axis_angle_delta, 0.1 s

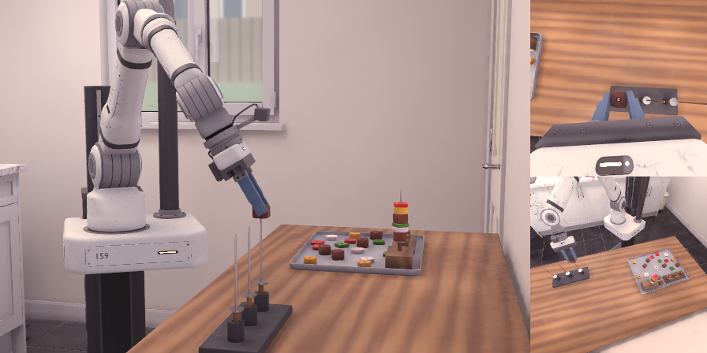R 655 226 209, 17 46 -87, 94 -35 0, 29. Base. Camera 1973 -102 432, -96 25 -12, 25 97 0

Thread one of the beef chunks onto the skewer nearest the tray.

position: 0.0 0.0 -2.2; gripper: 2.7
base: 0.0 0.0 0.0
